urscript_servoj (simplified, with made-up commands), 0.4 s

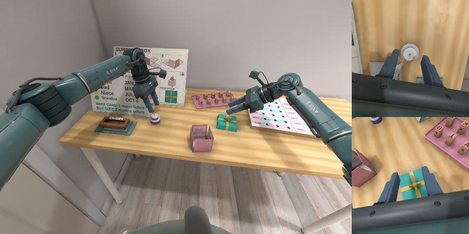R joints 62 31 -43 61 -86 76 -58, 632 -161 92, 22 71 -67, 96 -28 1, 44. L joints 84 24 -77 52 -87 89 -76, 612 166 87, -2 -25 -97, -97 22 -4, 44. Torso joints 275. Base. Camera 114 10 453, 76 9 -64, 12 -99 0
right: servoj([1.0859, 0.5353, -0.7579, 1.0607, -1.5083, 1.3238, -1.0173])
right: rq_move(153)
left: servoj([1.4742, 0.4165, -1.3498, 0.9081, -1.5222, 1.5611, -1.3191])
left: rq_move(153)
set_torso([0.275])
set_base([0.000, 0.000, 0.0000])

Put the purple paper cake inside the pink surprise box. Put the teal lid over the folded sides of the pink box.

right: servoj([1.1253, 0.4797, -0.7868, 0.9107, -1.4952, 1.4014, -1.1755])
right: rq_move(160)
left: servoj([1.4737, 0.3584, -1.3991, 0.8467, -1.5664, 1.5812, -1.4046])
left: rq_move(159)
set_base([0.000, 0.000, 0.0001])
